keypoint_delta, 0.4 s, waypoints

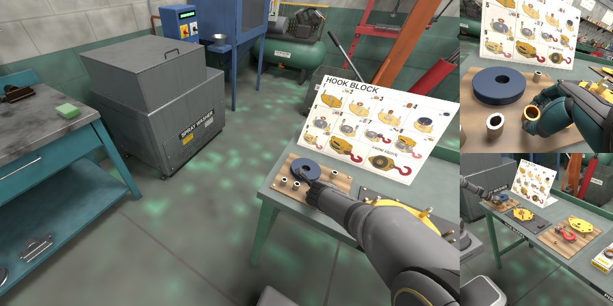R 284 552 384, -16 89 42, 94 0 34, 24, tips 13 21 104, 20 57 106, 5 57 105. Base. Camera 571, 0 70 72, 100 0 0

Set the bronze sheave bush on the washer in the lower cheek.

R523434488522500509496499495t501511498i499495499m500497499 B500500500
